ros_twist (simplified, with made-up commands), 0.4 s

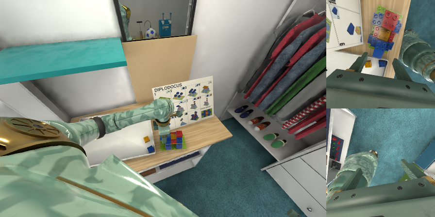R 247 -329 -5, 0 0 -100, 0 -100 0, 110. L 365 194 123, 1 0 -100, -76 -65 -1, 71. Base. Head 31 47. Camera 111 41 647, 58 35 -73, 51 -86 0

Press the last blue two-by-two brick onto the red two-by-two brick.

right_twist: {linear: {x: 0.000, y: 0.000, z: 0.000}, angular: {x: 0.00, y: 0.00, z: 0.00}}
right_gripper: {position: 0.110}
left_twist: {linear: {x: -0.123, y: 0.073, z: -0.108}, angular: {x: 0.01, y: 0.00, z: 0.57}}
left_gripper: {position: 0.034}
cmd_vel: {linear: {x: 0.000, y: 0.000}, angular: {z: 0.000}}
head: {pan: 0.00, tilt: 0.00}
